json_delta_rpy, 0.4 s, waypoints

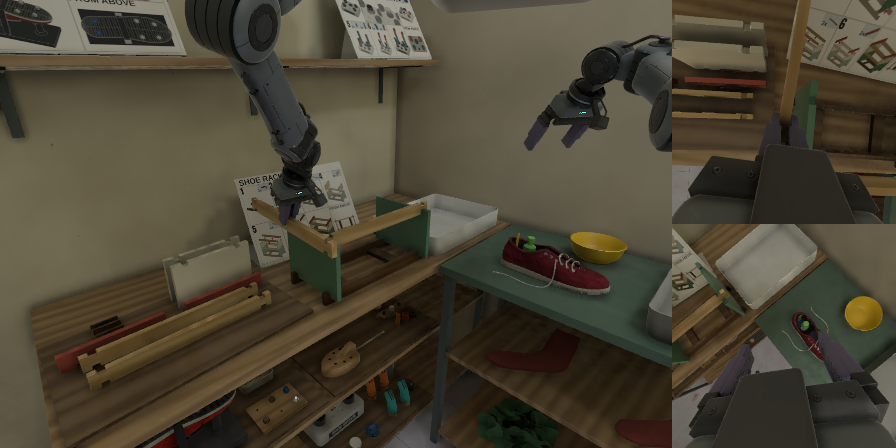R 329 -135 405, 49 28 -83, 50 -87 0, 94. L 106 476 230, 26 38 -89, 82 -57 0, 14. Base. Camera -697 54 565, 88 31 -37, 33 -94 -3

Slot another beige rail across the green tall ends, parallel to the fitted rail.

{"right": {"position": {"x": 0.1, "y": 0.0, "z": 0.0}}, "left": {"position": {"x": 76.2, "y": -23.7, "z": 23.3}, "rotation": {"roll": -0.2, "pitch": 0.1, "yaw": -25.8}, "grip": 0.00}, "base": {"forward": 0.2, "left": 0.0, "turn_left": 0.0}}
